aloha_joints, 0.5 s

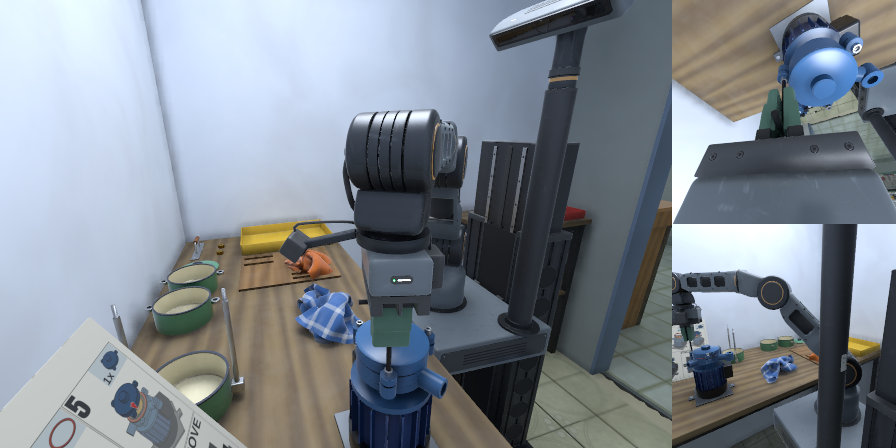R joints -52 34 55 0 92 65, 395 423 237, -1 0 -100, -23 -97 0, 5. Torso joints 377. Base. Camera 510 679 445, -21 -93 -30, -97 23 -2
[-0.900, 0.593, 0.955, 0.003, 1.600, 1.134, 0.05, 0.377, 0.000, 0.000, 0.000]

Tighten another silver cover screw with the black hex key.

[-0.900, 0.588, 0.959, 0.005, 1.596, 2.128, 0.02, 0.377, 0.000, 0.000, 0.000]
